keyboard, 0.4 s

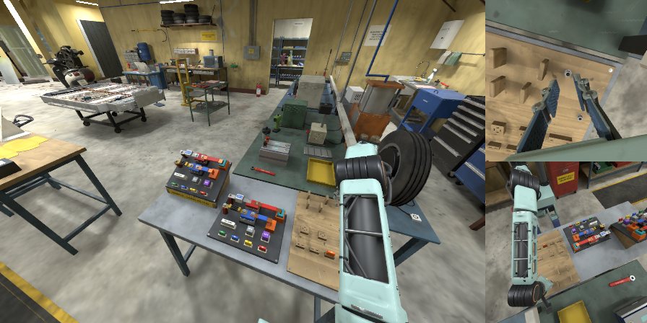R 489 619 548, -1 100 -1, 99 1 16, 30. Base. Camera 692, 0 59 81, 100 0 0

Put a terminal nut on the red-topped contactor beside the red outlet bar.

> d3 f19 w1 q6
